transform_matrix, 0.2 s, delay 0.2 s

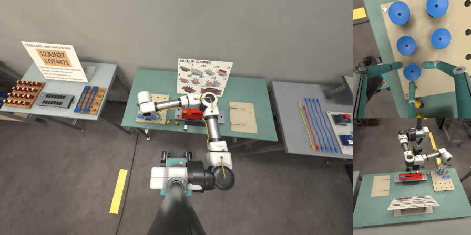R 450 192 54, -1 0 -100, 69 -72 -1, 49, tips 0 -31 200, 27 16 199, -27 16 199. Base. Camera 103 -1 955, 36 1 -93, 1 -100 0
matrix: 0.723 0.691 -0.006 0.450 0.691 -0.723 0.002 0.192 -0.002 -0.005 -1.000 0.054; gripper: 0.049; thumb: 0.000 -0.031 0.200; index: 0.027 0.016 0.199; middle: -0.027 0.016 0.199
base: 0.000 0.000 0.000

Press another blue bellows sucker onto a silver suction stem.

matrix: 0.723 0.691 -0.004 0.450 0.691 -0.723 0.003 0.192 -0.001 -0.004 -1.000 0.048; gripper: 0.046; thumb: 0.000 -0.028 0.199; index: 0.025 0.014 0.199; middle: -0.025 0.015 0.199
